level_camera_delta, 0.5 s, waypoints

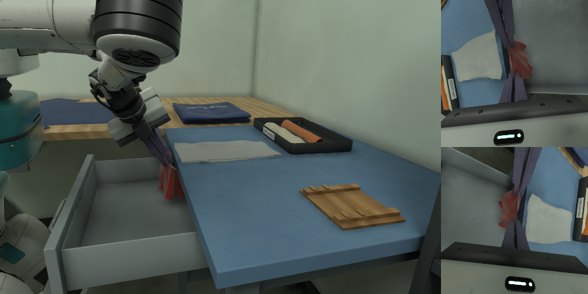R -135 269 708, 32 82 48, 85 -47 23, 4. L -161 269 800, 51 85 -13, -85 47 -23, 4. Base. Camera 1087, 1 31 95, 100 -3 0

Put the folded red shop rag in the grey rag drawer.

R402554473496500514498 L402553473496500514499 B500500500
